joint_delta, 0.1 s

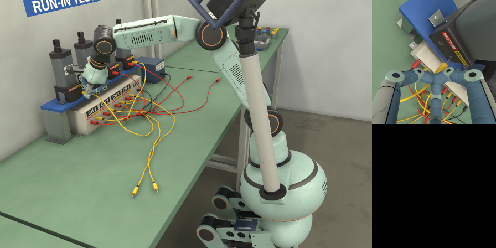R joints -30 14 71 -28 60 106, 606 209 163, 50 -8 -86, 28 -93 25, 0, tips 0 -8 133, 7 3 129, -5 7 134. Torso joints 30. Base. Camera -189 1077 631, 36 -80 -48, -92 -40 -3

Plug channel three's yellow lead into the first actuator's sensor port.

R502507488502502495499t500510493i492497495m512488488 B500500500
